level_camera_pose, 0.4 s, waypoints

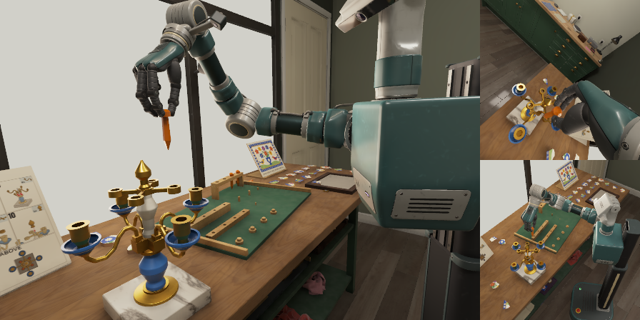R -152 -5 542, 0 100 1, -54 1 -84, 17, tips 15 30 124, 24 63 125, 6 62 125, -10 43 56, -22 42 51. Base. Camera 399, -1 19 98, 100 4 0
R462499385500600501446501416017t500500500i500500500m500500500r500500500l500500500 B500500500

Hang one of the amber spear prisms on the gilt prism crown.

R456505362499600500455500411002t501512497i499495498m501495498r500499500
